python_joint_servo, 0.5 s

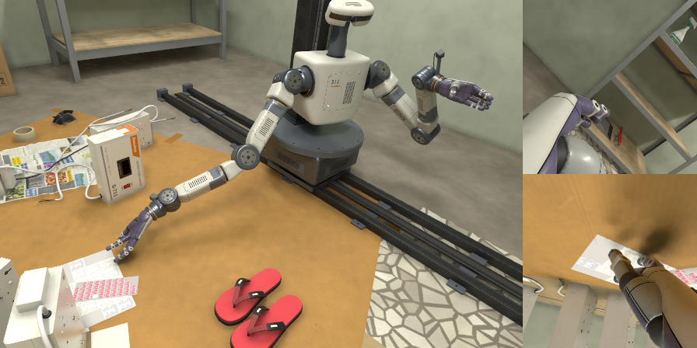R joints 25 37 99 37 38 -11 125, 226 -959 120, 4 -97 26, 31 -23 -92, 19, tips 56 104 74, 23 118 119, 4 157 95, -17 145 97, -40 123 85. L joints 43 31 -15 141 8 -89 119, 539 197 589, 81 -58 -7, -58 -81 -4, 96, tips 15 12 123, 21 -106 124, 4 -106 125, -13 -107 122, -28 -104 102. Torso joints 17. Base. Camera 1220 -937 962, -74 40 -55, 44 90 7
right.servo_j([0.439, 0.642, 1.722, 0.652, 0.666, -0.200, 2.178])
right.gripper.move(0.019)
right.move_thumb(0.056, 0.104, 0.074)
right.move_index(0.023, 0.118, 0.119)
right.move_middle(0.004, 0.157, 0.095)
right.move_ring(-0.017, 0.145, 0.097)
right.move_little(-0.040, 0.123, 0.085)
left.servo_j([0.744, 0.543, -0.260, 2.461, 0.147, -1.555, 2.069])
left.gripper.move(0.096)
left.move_thumb(0.015, 0.012, 0.123)
left.move_index(0.021, -0.106, 0.124)
left.move_middle(0.004, -0.106, 0.125)
left.move_ring(-0.013, -0.107, 0.122)
left.move_little(-0.028, -0.104, 0.102)
torso.move(0.017)
base.move(0.000, 0.000, 0.000)

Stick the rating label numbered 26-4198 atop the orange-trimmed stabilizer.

right.servo_j([0.310, 0.804, 1.137, 0.312, 1.105, 0.085, 2.528])
right.move_index(0.022, 0.118, 0.119)
